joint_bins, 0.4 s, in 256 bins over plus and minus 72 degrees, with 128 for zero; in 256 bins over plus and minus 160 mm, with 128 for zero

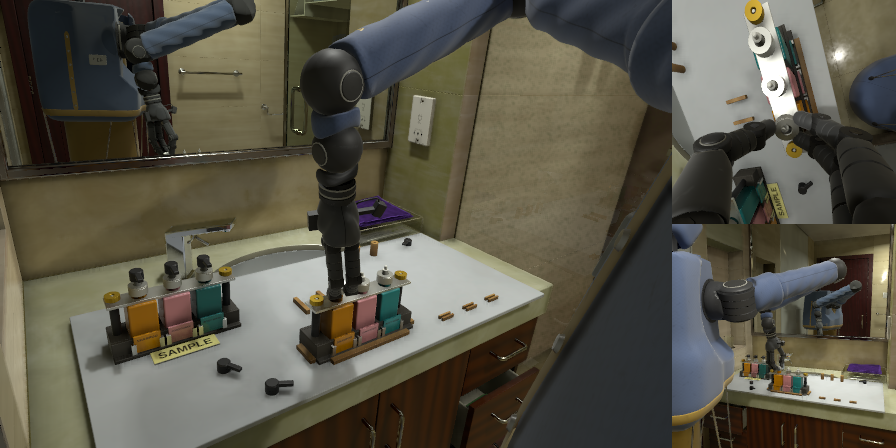R joints 114 44 -126 132 -76 -7 28, 589 -301 960, 11 -21 -97, -82 54 -20, 21, tips 0 -21 176, 15 21 177, -15 23 178. Torso joints 733. Base. Camera 133 241 1348, 61 -70 -37, -74 -67 6

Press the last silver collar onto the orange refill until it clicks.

128 137 130 124 133 138 116 10 128 128 128 128 128 128 128 128 128 128 128 128 128
